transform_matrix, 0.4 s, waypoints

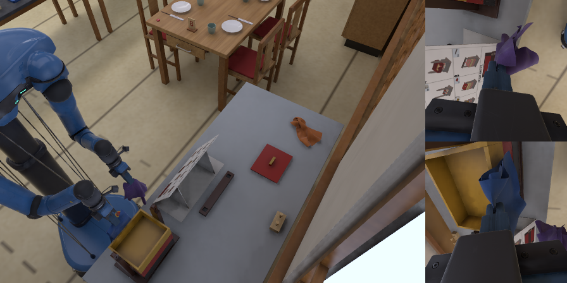R 490 -13 273, 41 0 -91, -91 0 -41, 3. L 388 179 234, 43 0 -90, -90 0 -43, 2. Base. Camera 1096 -176 1531, -32 48 -82, 83 55 0
right matrix: 0.004 -0.913 0.407 0.490 -1.000 -0.004 0.001 -0.013 0.001 -0.407 -0.913 0.273; gripper: 0.003
left matrix: 0.004 -0.900 0.435 0.388 -1.000 -0.004 0.001 0.179 0.001 -0.435 -0.900 0.234; gripper: 0.002
base: 0.000 0.000 0.000

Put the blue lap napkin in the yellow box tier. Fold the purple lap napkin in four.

right matrix: 0.005 -0.992 0.126 0.599 -1.000 -0.004 0.003 -0.011 -0.003 -0.126 -0.992 0.220; gripper: 0.000
left matrix: 0.004 -0.901 0.435 0.388 -1.000 -0.004 0.001 0.179 0.001 -0.435 -0.901 0.234; gripper: 0.004
